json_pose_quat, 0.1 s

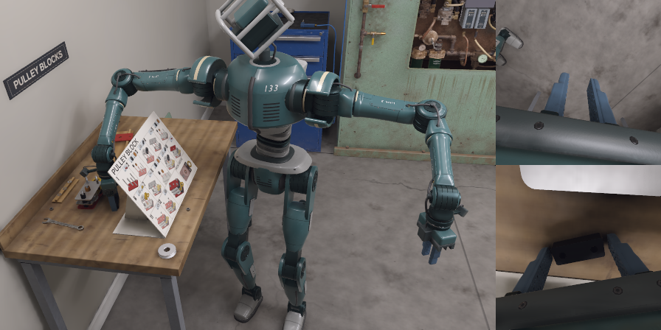R 370 -474 15, 0 0 -100, -81 -59 0, 76. L 309 622 101, 0 0 -100, 80 60 0, 26. Base. Camera 1339 565 1042, -75 -37 -56, -42 91 -4
{"right": {"position": [0.370, -0.474, 0.015], "rotation": [0.001, 0.891, -0.454, 0.000], "gripper": 0.076}, "left": {"position": [0.309, 0.622, 0.101], "rotation": [0.000, 0.446, 0.895, 0.001], "gripper": 0.026}, "base": [0.000, 0.000, 0.000]}

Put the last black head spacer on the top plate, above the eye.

{"right": {"position": [0.370, -0.474, 0.016], "gripper": 0.055}}
